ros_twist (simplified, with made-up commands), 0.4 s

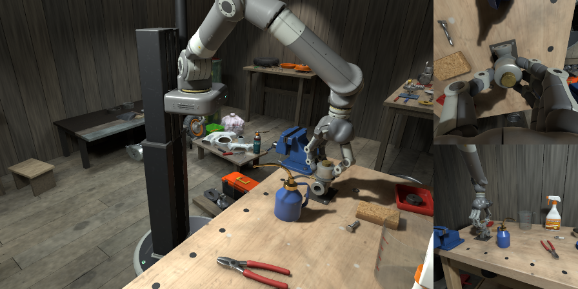R 602 -237 107, -3 2 -100, -79 62 4, 52, tips 0 -34 175, 30 27 176, 0 41 178, -30 27 176. Camera 501 -1148 558, -26 87 -41, 96 29 1

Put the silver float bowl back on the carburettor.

twist: {linear: {x: -0.003, y: 0.000, z: 0.000}, angular: {x: -0.04, y: 0.01, z: -1.03}}
gripper: {position: 0.037}
thumb: {thumb_x: 0.000, thumb_y: 0.000, thumb_z: 0.000}
index: {index_x: 0.000, index_y: 0.000, index_z: 0.000}
middle: {middle_x: 0.000, middle_y: 0.000, middle_z: 0.000}
ring: {ring_x: 0.000, ring_y: 0.000, ring_z: 0.000}
